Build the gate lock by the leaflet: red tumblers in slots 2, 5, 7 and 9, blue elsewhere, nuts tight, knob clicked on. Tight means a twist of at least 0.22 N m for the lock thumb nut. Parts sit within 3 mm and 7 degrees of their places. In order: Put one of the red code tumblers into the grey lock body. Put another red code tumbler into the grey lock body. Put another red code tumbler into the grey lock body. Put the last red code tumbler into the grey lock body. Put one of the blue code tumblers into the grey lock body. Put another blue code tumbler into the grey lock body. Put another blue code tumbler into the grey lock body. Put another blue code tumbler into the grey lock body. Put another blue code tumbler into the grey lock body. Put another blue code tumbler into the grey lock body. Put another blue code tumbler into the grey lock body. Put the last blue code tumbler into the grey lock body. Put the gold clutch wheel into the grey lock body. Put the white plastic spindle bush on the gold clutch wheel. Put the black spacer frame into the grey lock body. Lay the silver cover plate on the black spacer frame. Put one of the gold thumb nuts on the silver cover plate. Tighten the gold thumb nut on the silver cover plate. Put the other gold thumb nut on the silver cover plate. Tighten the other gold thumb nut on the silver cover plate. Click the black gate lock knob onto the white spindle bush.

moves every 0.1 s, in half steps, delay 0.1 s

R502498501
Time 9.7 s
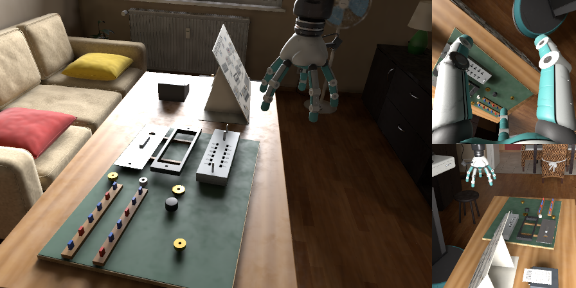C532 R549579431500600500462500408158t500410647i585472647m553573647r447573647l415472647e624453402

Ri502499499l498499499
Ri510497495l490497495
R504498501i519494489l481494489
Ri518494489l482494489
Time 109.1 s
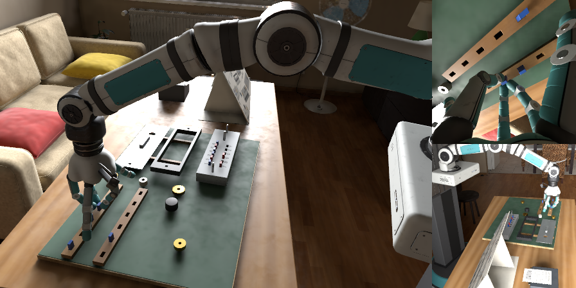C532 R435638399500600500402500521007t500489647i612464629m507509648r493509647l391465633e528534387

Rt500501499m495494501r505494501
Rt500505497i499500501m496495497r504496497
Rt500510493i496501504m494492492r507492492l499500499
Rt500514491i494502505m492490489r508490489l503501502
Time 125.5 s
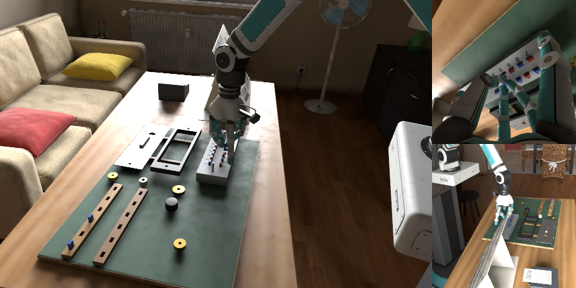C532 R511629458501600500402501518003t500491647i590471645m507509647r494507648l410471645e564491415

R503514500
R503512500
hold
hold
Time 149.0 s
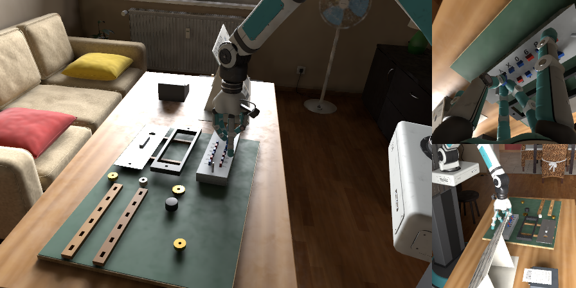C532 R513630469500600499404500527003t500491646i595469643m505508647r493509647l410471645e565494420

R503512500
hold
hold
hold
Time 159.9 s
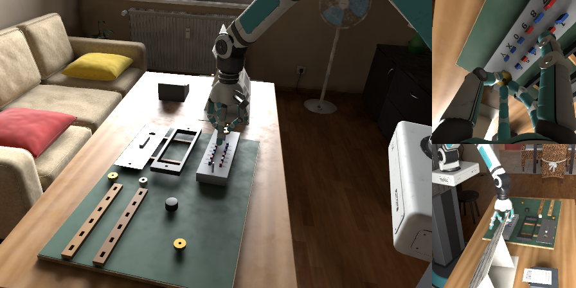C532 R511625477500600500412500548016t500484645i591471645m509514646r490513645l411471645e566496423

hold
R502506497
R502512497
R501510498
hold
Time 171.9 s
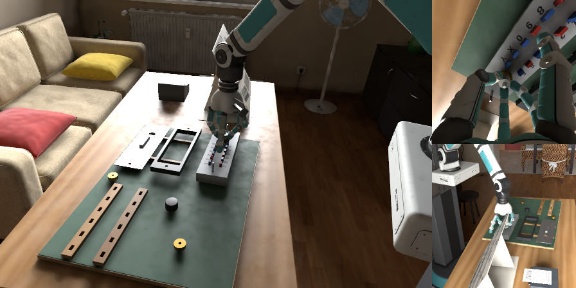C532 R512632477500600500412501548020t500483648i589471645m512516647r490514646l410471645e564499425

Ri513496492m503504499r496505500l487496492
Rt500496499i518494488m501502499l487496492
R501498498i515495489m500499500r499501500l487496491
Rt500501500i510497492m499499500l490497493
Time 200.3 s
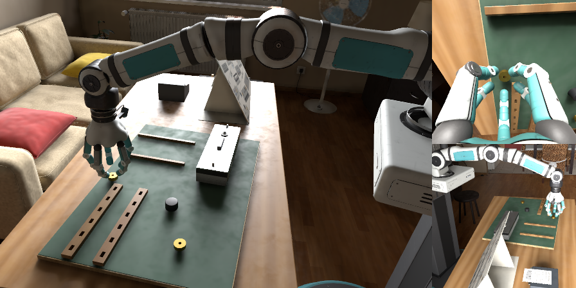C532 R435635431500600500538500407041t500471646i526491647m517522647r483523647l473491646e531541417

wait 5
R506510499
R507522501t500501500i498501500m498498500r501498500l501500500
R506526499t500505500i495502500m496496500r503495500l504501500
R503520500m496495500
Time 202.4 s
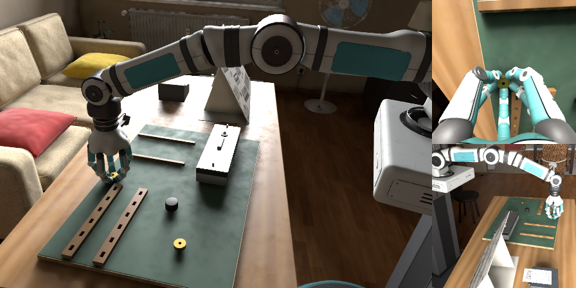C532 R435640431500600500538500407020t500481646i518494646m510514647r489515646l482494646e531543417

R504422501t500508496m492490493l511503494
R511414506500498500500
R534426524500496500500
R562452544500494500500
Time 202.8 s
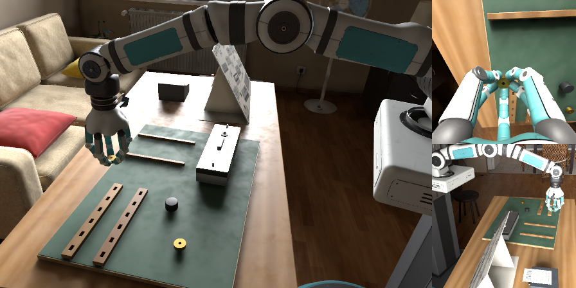C532 R438624433500600500539501408020t500481646i518494646m510514647r489515646l482494646e534528418

R581474559498492499500
R587488564498492499500t500509496i488504494r508490494
R590496566500492500500t500510495i487505493m491489492r509489493l513503493
R593498566501492498500t500511495i485505492m491487491r510488492l514504492
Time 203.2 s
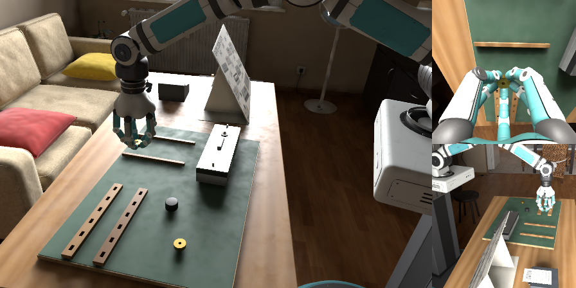C532 R455621446499600500544500410020t500481646i517494646m510513646r489515646l482494646e543509424

R593498566501490498500
R592498568500490500500
R590498566500492500500
R590498566501492498500
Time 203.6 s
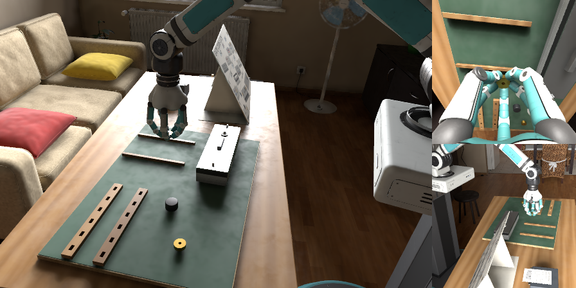C532 R475621460499600500550501413020t500481646i517494646m510513646r489515646l482495646e553498430

R590498566501490498500
R592498568498490499500
R592498568498492499500
R590498566501492498500
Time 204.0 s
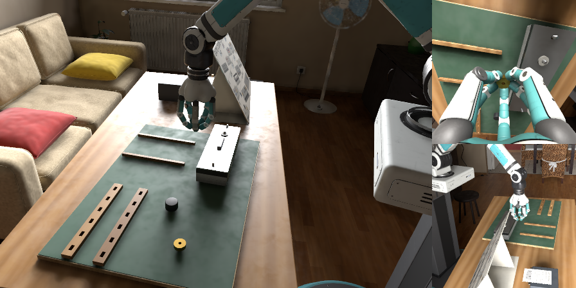C532 R494621474500600499556500417020t500481646i517494646m510513646r489515646l482495646e562492436

R590496566501492498500i486505492m490488492r509487492l515503492
R586498563500492500500
R567506551500492500500
R546512532
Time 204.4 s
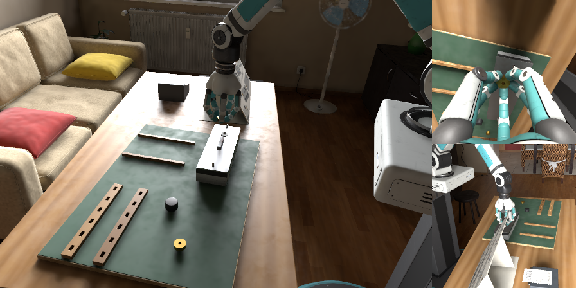C532 R511621487499600500561500421020t500481646i517494646m510513646r489515646l482494646e570488442

R522510515501498498500
R508502503
hold
hold
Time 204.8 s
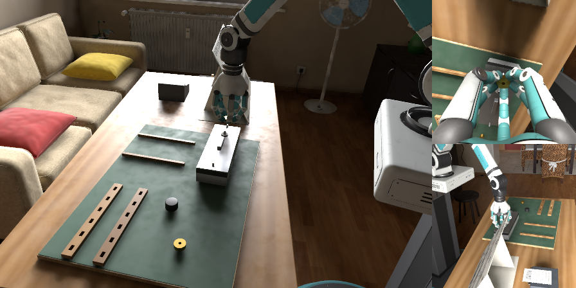C532 R514623489500600500562500421020t500481646i517494646m510513646r489515646l482494646e570488443

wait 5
R500498500
hold
hold
R501498498
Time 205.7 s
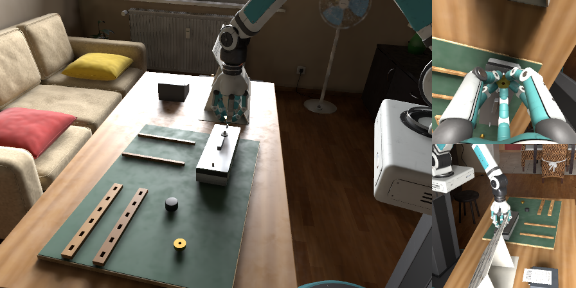C532 R514623489500600500562500421020t500481646i517494646m510513646r489515646l482494646e570489443

Rt500511494m491488492r510488492l515502492
R501500498
R502508497
R502516497
R502518497
R503514500
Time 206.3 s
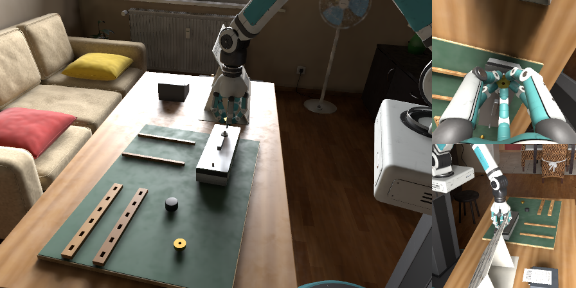C532 R514625489500600500562500421020t500481646i517494646m510513646r489515646l482494646e569490444

R503506500
hold
R501498498
hold
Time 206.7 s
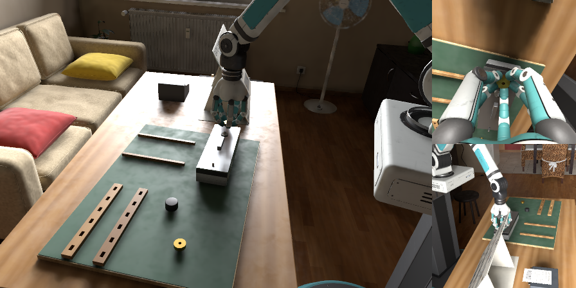C532 R514627489500600500562500421020t500481646i517494646m510513646r489515646l482494646e569490444

R501500498i486503493r509488492
R501504498t500510495m492489493r509489493l514502493
R501508498500508500500i487503494r508489493l513502493
R501506498500544500500m492490493
R501502498500584500500t500510495i488504494m492490494r507490494
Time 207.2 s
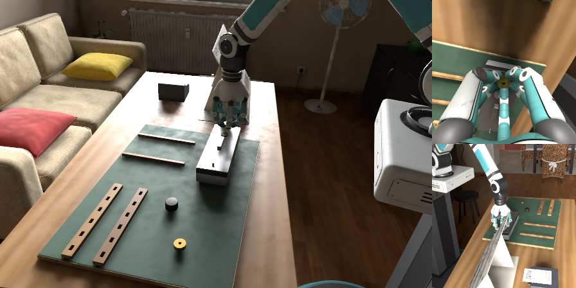C532 R514628489500600500551500414020t500481646i518493647m511513646r490515646l482494646e568491444

R501504498500604500500
R500504497499608502500m492491494l512501494
R501504496499608502500
R502504497500610500500
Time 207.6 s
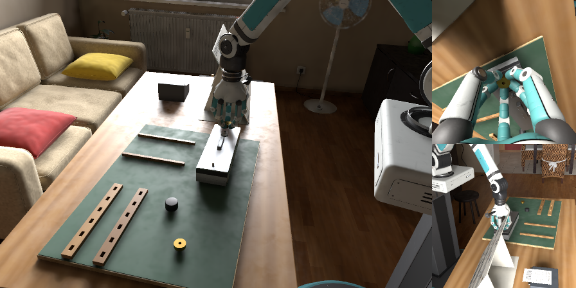C532 R514628489499600500476500403020t500481646i518493647m511513647r490515646l482494646e568491444

R501504498500610500500
R501504498500608500500
R501504498499608502500
R501504498499610502500i488505494m491492494r506490495l512500494
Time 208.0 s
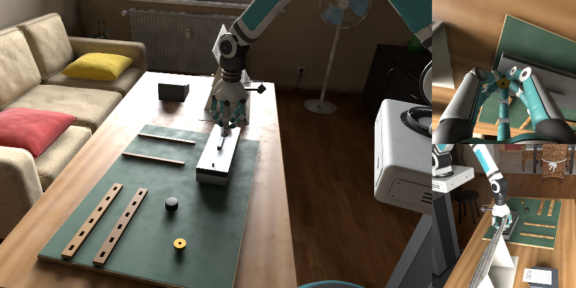C532 R514628489499600501409500458020t500481646i518493647m511513647r490515646l482494646e568491444

R501504498500610500500
R501504498498608499500
R501504498499608502500
R501504498499610502500
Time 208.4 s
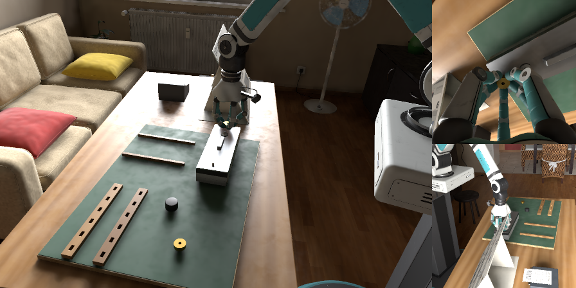C532 R513628489500600500403500526020t500481646i517494646m510513646r489515647l481493646e568491444

R501504498500610500500
R501504498500608500500
R501504498499608502500m494491494r508490493
R503504500499610502500
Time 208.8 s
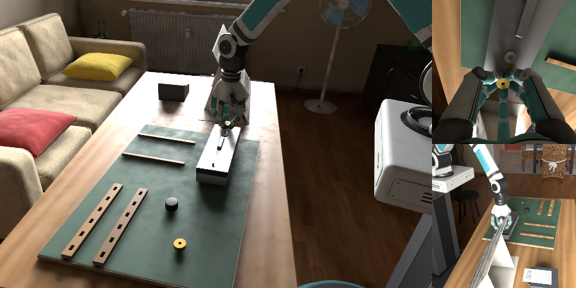C532 R513628489500600501451499587020t500481646i517494646m509513646r488515647l481493646e568491445

R504504498500610500500
R502504497500608500500
R502504497499608502500
R504504498499610502500
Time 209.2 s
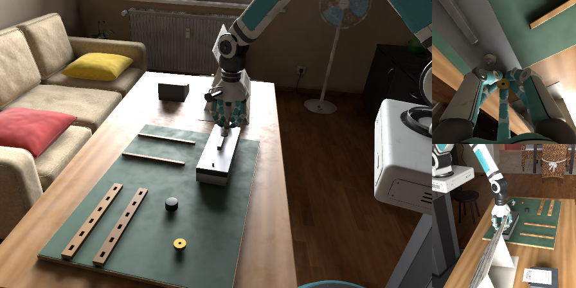C532 R513628489500600501528500596020t500482646i517495646m510514646r488515646l481494646e568491445

R502504497500610500500
R502504497500608500500
R502504497499608502500
R502504497499610502500t500509496i488502494
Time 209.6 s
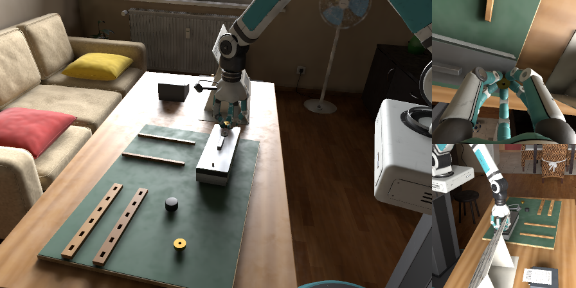C532 R514628489500600501588500547020t500482646i517495646m510514646r489515646l482494646e568491445

R502504497500610500500
R502504497500608500500
R502504497499608502500i489503494r507490494
R502504497499582502500t500504498i494502498m496496498r503495498l506500498
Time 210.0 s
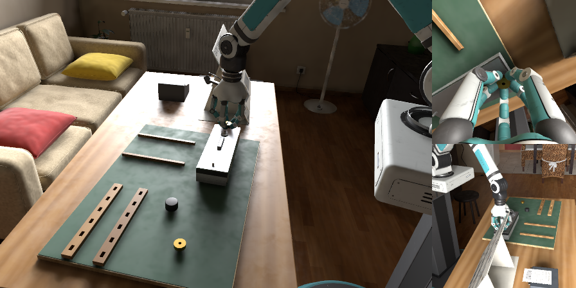C532 R514628489499600501595501470020t500482646i517494646m511514646r489515646l482494646e568491445

R502504497498540499500t500500499i499500500m499500500r499500500l499500500
Rt500499500i501500500m500501500
Rr499501500l499499500
Rt500499500i500500499m500501499l499499500
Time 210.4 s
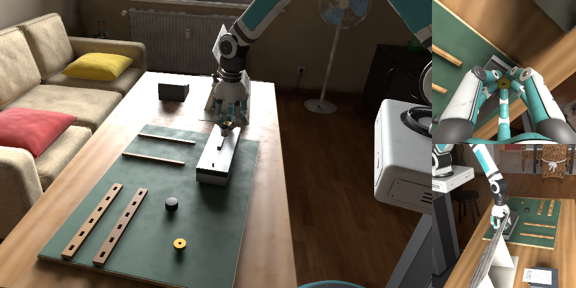C532 R514629489500600500589500454023t500480647i519493647m512515647r488516647l480494646e568492445

Rt500499500i501500499m500501499r499502500l498499500
Rt500495500i505498500m503505500r497504500l495498500
R501498498t500493500i507498500m505507500r497505500l495498500
Rt500495500i505499500m504505500
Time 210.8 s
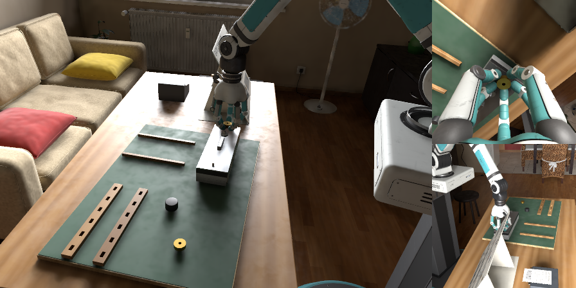C532 R514629489500600500589500454032t500475647i523492647m514519646r486519646l477492646e568492445

hold
Ri500501500m500501500
Ri499500500
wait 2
R502496501502456501500
R502492501502412501500
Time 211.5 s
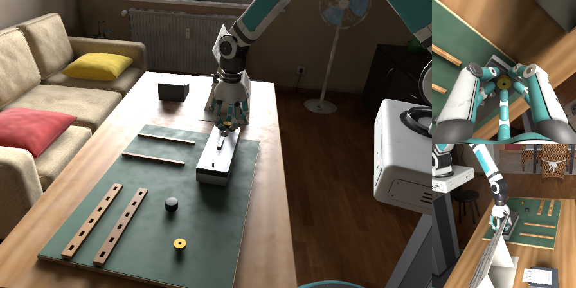C532 R514629489500600500590500457037t500473647i525492647m515522646r485522647l475492646e568491445

R502494501500394500500
R501498498500392500500
R501498498500392500500
R503498500500392500500
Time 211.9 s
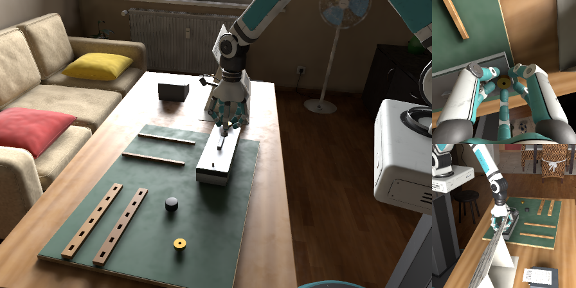C532 R514628489500600500594500533037t500473647i525492647m515522646r485522647l475492646e568491444

R502498501500392500500
R503498500500394500500
R503498500500394500500
R503498500500392500500
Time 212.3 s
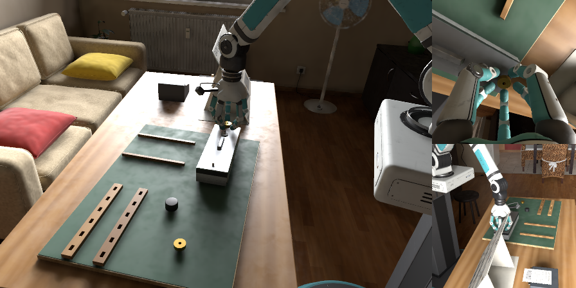C532 R514628489500600500543500590037t500473647i525492647m515522646r485522647l475492646e568491444

R500500500500392500500
R500500500500394500500
R503498500500394500500
R503498500500392500500
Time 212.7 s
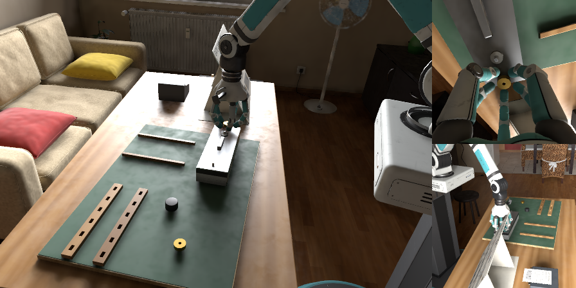C532 R514628489500600500465500594037t500473647i525492647m515522646r485522647l475492646e568491445

R503498500500392500500
R501498498500392500500
R501498498500392500500
R503498500502394501500
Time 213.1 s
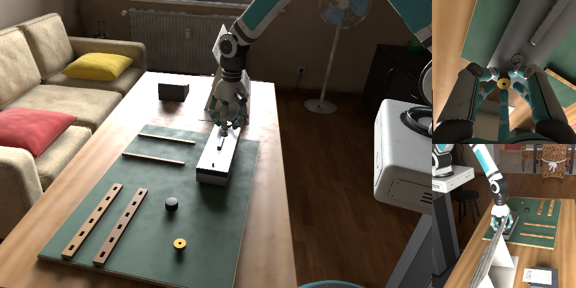C532 R514628489500600500408500540037t500473647i525492647m515522646r485522647l475492646e568491445

R502498501502394501500
R502498501501392498500
R501498498501392498500
R501500498500392500500
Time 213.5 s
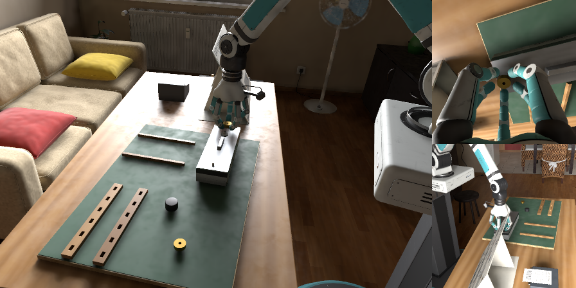C532 R514628489500600500407500463037t500473647i525492647m515522646r485522647l475492646e568491444

R503498500500394500500
R503498500500394500500
R503498500500392500500t500501500i499501500r500499500
R501498498500392500500t500505500i496502500m498497500r502496500l503501500
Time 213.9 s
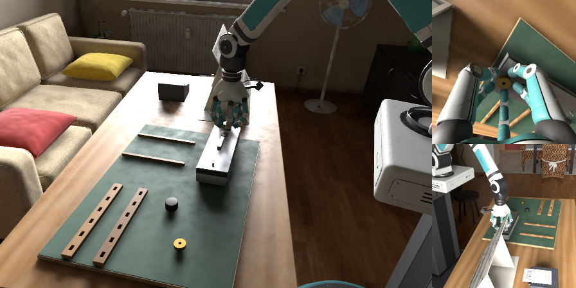C532 R514628489500600500461500408037t500473647i525492647m515522646r485522647l475492646e568491445

R500498500500392500500i495502500m498496500r503496500l504501500
R502498501500394500500t500505500i495501500m498496500r503496500
R503500500500394500500t500505500i495501500m497496500r503496500l504501500
R503500500502420501500t500505500i495501500m497496500r503496500l504501500
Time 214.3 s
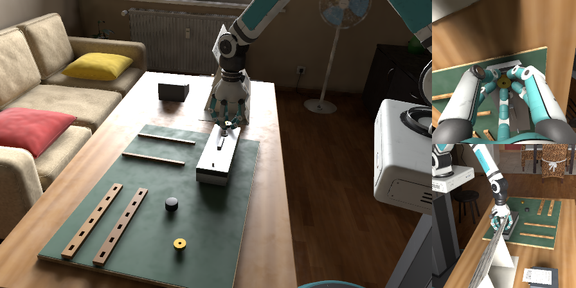C532 R514628489500600500539500408027t500479647i520493647m513518646r487518647l478493646e568491445

R501500498502462501500t500501500i495502500m497496500r503496500l504502500
R501498498500518500500t500500499i499500499m499498500r500499499l504502500
R501500498500570500500i500500499m500500499r500500499l504502500
R503500500499600502500t500505498i494503497m497497498r503495497l503501498
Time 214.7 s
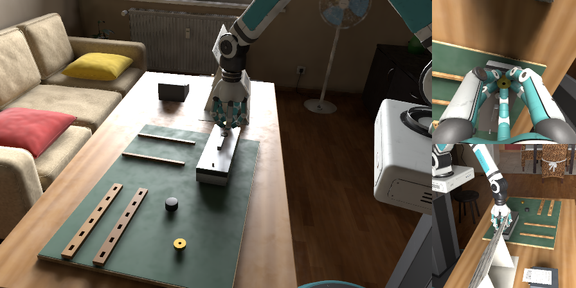C532 R514628489500600500550500413024t500479647i518493647m512516647r489516647l481494647e568491444

R503500500499608502500t500508497i489505495m494492495r506490495l507502495
R503498500500608500500t500511496i485507492m492489493r509487493l512502493
R501498498500608500500
R501498498500608500500t500509496m493490494
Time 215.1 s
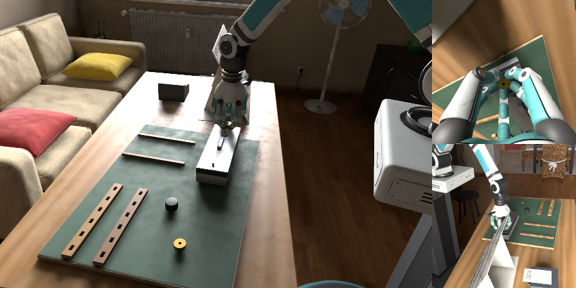C532 R514628489500600500473500404020t500482647i517493647m511515646r489515647l482496646e568491445

R501498498500608500500r509489493
R501498498500606500500
R503498500499606502500
R503498500499608502500
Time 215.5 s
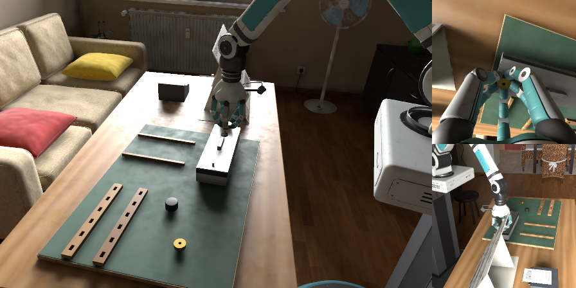C532 R514628489500600500413500451020t500482647i517492647m511514646r489515647l482496646e568491445

R501498498500608500500
R501498498500608500500
R501498498500608500500
R503498500500608500500
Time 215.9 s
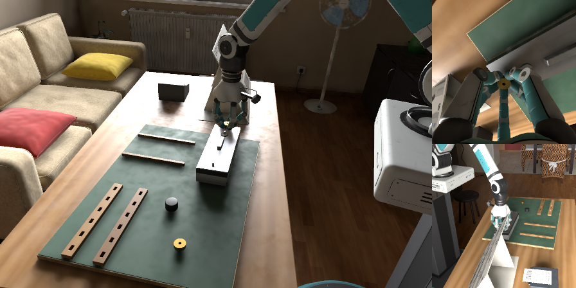C532 R514628489500600500404500529020t500482647i517492647m511514646r489515647l482496646e568491445

R503498500499608502500
R503498500499608502500
R501498498500608500500t500509495i487508493r510489493l511500495
R501498498500606500500
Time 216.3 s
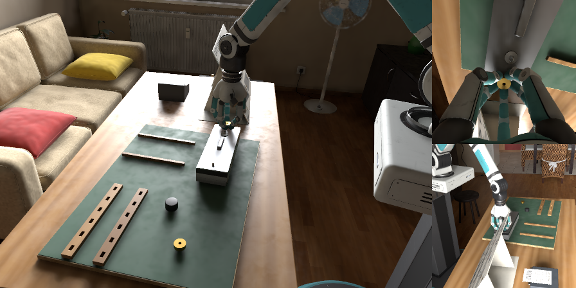C532 R514628489500600500454500589020t500482647i517492647m511515646r489515647l482496646e568491445

R501498498500606500500
R503498500500608500500
R503498500500608500500
R503498500500608500500
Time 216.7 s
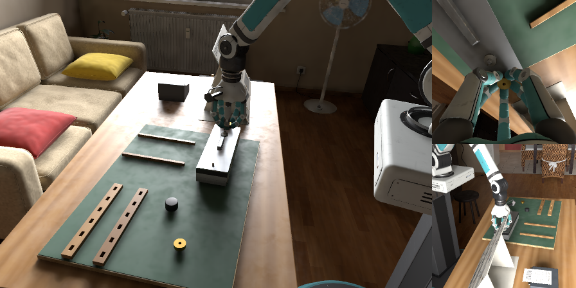C532 R514628489500600500531500595020t500482646i517493647m511515646r489515647l482496646e568491445

R501498498500608500500
R501498498500608500500
R503498500502608501500
R503498500502608501500
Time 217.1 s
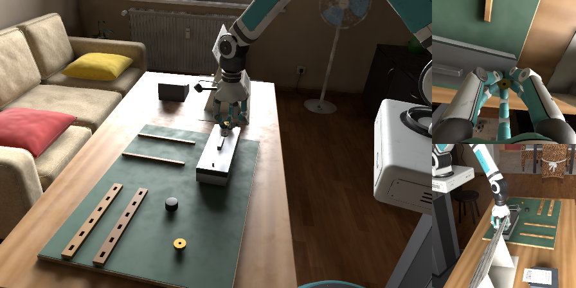C532 R514628489500600500590500544020t500482646i517493647m511515646r489515647l482496646e568491445

R503498500500606500500
R503500500500606500500i486508492m492491494r510488492l510500496
R501498498500594500500t500506497i491506495m494494496r507492495l506500497
R501498498500556500500t500501499i498501499m499499499r502498499l502500499
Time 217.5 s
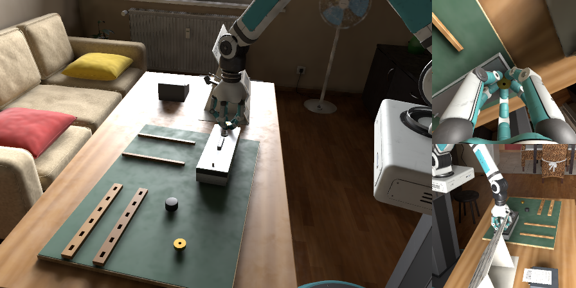C532 R514629489500600500595500469020t500482646i517493647m511515646r489515647l482495646e568491445

Rt500499500i501500500m501500500r500501500l499500500
Rm501500500r500501500
Ri501500500m500501500r499501500l499499500
Rt500499500m500501500
Rt500496500i503499500m502503500r498503500l497499500
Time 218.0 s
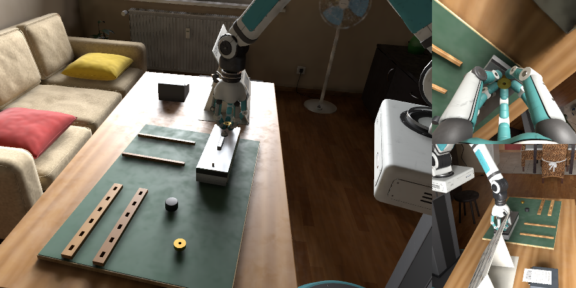C532 R514628489500600500589500454024t500480647i519491648m512516647r488517647l481495646e568491445

Rt500492500i508499499m504506500r496505500l494497500
Rt500494500i507500499m503505500r497505499
R503498500t500497500i504500499
Ri501501500
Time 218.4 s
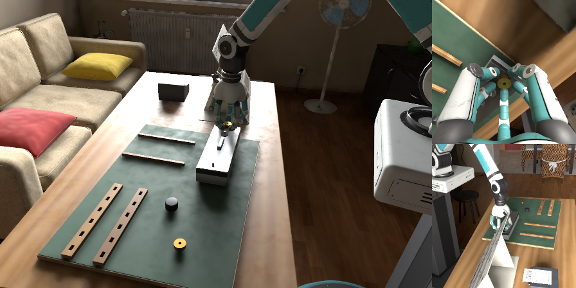C532 R514629489500600500589500454036t500473647i526491647m516521647r485521647l475492646e568491445

Rr499500500
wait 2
R502498501499456502500
R502496501500412500500
R501496498500394500500
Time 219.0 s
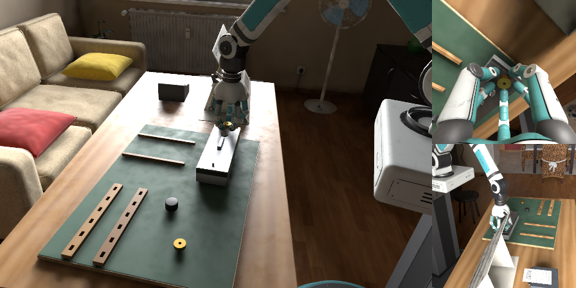C532 R514628489500600500597500475037t500473647i526492647m516522647r484521646l475492646e568491445

R501498498500394500500
R503498500500394500500
R503498500500392500500
R503498500500392500500
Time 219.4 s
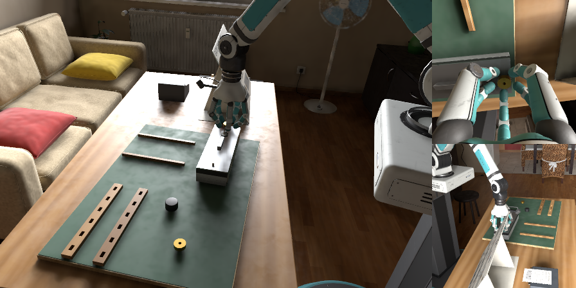C532 R514628489500600500586500551037t500473647i526492647m516522647r484521646l475492646e568491445

R501498498500392500500
R500498500500392500500
R502498501500394500500
R503500500500394500500
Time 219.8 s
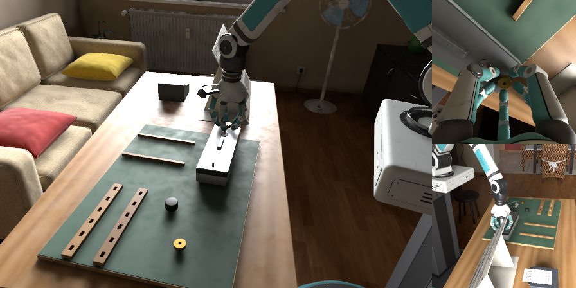C532 R514628489500600500523500597037t500473647i526492647m516522647r484521646l475492646e568491445

R503500500500392500500
R501498498500392500500
R502498501500394500500
R503498500500394500500
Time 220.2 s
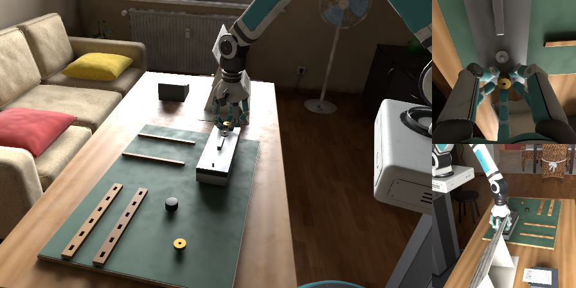C532 R514628489500600500447500585037t500473647i526492647m516522647r484521646l475492646e568491445

R503498500500392500500
R501498498500392500500
R500498500500392500500
R502498501500392500500
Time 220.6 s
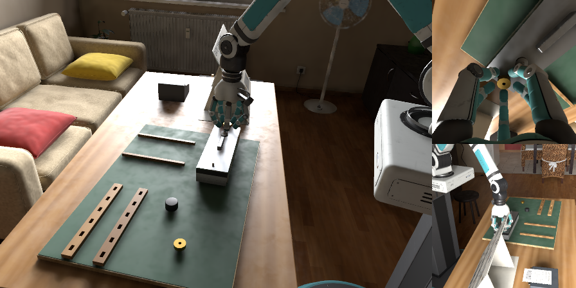C532 R514628489500600500402500522037t500473647i526492647m516522647r484521646l475492646e568491445

R503498500501394498500
R503498500501394498500
R501498498500392500500
R501498498500392500500
